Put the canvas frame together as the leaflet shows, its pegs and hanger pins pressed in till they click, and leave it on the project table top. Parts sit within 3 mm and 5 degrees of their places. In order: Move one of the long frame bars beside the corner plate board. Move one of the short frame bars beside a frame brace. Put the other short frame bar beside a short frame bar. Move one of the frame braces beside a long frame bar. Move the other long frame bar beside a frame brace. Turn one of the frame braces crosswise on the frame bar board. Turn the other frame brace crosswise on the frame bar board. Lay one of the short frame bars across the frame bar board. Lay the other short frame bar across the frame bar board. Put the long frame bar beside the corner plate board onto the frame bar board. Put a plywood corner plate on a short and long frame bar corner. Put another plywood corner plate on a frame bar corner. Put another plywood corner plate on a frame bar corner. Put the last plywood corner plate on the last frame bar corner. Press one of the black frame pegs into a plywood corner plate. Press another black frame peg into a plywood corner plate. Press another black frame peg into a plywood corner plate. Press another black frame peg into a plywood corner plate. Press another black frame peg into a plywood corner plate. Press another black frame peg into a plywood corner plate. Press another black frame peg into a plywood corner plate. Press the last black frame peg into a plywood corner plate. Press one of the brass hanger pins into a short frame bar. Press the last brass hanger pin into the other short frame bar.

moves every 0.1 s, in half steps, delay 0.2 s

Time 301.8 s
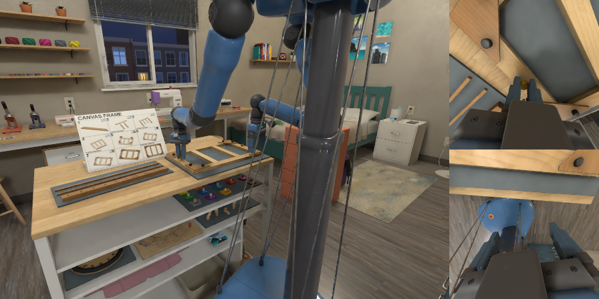C518 R539592528500600501563499578093e604547484 L443608542499600501597501478016e478538471

L501450498
L502468497
hold
hold
hold
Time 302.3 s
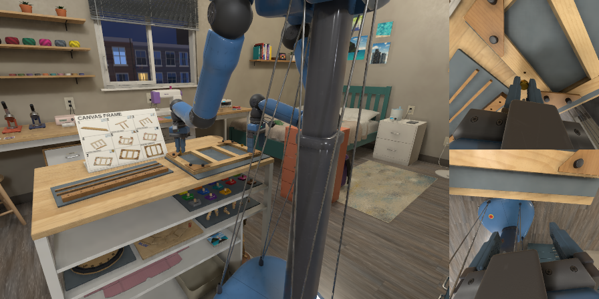C518 R539592528500600500563499578093e604547484 L443599541500600500597500477016e479539470

hold
hold
L502520501
L502540501
L502540501
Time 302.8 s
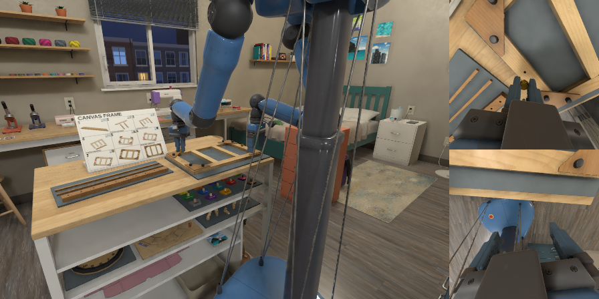C518 R539592528500600500563499578093e604547484 L443599541500600500597500477016e479539470

L500532500
L500524500
L500516500
L500512500
L500514500
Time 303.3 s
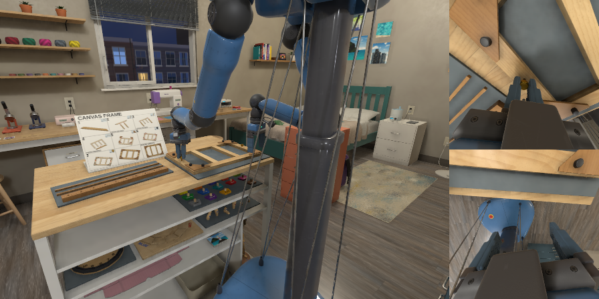C518 R539592528500600500563499578093e604547484 L443608541500600500597500477016e479538471

L500514500
hold
hold
L501520498
L502526497
